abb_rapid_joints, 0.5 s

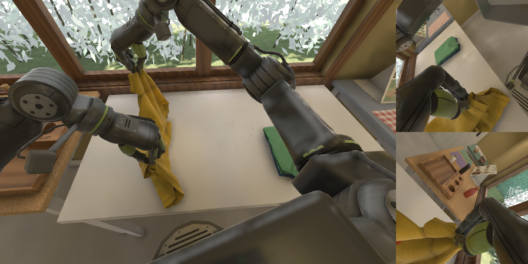R joints 83 17 -53 74 85 -77 -33, 572 9 288, 22 10 -97, 14 98 13, 0, tips 14 33 124, 17 47 124, 4 46 124, -13 47 122, -27 49 109. L joints 70 33 -56 123 100 -82 -18, 307 22 199, 0 -1 -100, 26 96 -1, 0, tips 15 -37 125, 21 -52 126, 5 -52 126, -12 -48 122, -28 -49 109. Torso joints 345. Base. Head -20 52. Camera 94 -25 546, 58 -21 -79, -34 -94 0
T_ROB_R: MoveAbsJ [83.4,16.9,-52.5,73.8,85.5,-77.5,-33.0], vmax, fine, tool0;
T_ROB_R: g_MoveTo 0.0;
T_ROB_R: Set_thumb [14.3,32.7,123.7];
T_ROB_R: Set_index [17.5,46.5,124.0];
T_ROB_R: Set_middle [4.1,45.6,124.0];
T_ROB_R: Set_ring [-12.7,46.6,121.9];
T_ROB_R: Set_little [-27.1,48.9,109.4];
T_ROB_L: MoveAbsJ [69.6,32.9,-56.0,123.3,99.7,-82.1,-18.5], vmax, fine, tool0;
T_ROB_L: g_MoveTo 0.0;
T_ROB_L: Set_thumb [14.9,-37.0,124.9];
T_ROB_L: Set_index [20.8,-51.6,126.0];
T_ROB_L: Set_middle [4.8,-51.8,125.7];
T_ROB_L: Set_ring [-12.4,-47.6,122.0];
T_ROB_L: Set_little [-28.0,-49.1,109.3];
Set_torso [344.6];
Set_base [0.0,0.0,0.0];
Set_head [-19.9,52.1];

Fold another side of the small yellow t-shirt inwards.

T_ROB_R: MoveAbsJ [84.5,16.8,-52.1,73.3,85.2,-77.6,-32.9], vmax, fine, tool0;
T_ROB_R: Set_thumb [17.4,49.9,118.3];
T_ROB_R: Set_index [19.2,36.3,119.5];
T_ROB_R: Set_middle [4.6,42.1,122.1];
T_ROB_R: Set_ring [-12.7,47.0,122.0];
T_ROB_R: Set_little [-27.5,49.7,109.4];
T_ROB_L: MoveAbsJ [70.2,33.8,-55.0,123.1,101.3,-83.0,-19.0], vmax, fine, tool0;
T_ROB_L: Set_thumb [19.8,-74.5,105.3];
T_ROB_L: Set_index [18.5,-30.1,115.6];
T_ROB_L: Set_middle [4.8,-41.3,120.4];
T_ROB_L: Set_ring [-12.4,-47.4,121.9];
T_ROB_L: Set_little [-27.9,-49.1,109.3];
Set_base [0.1,0.1,0.0];
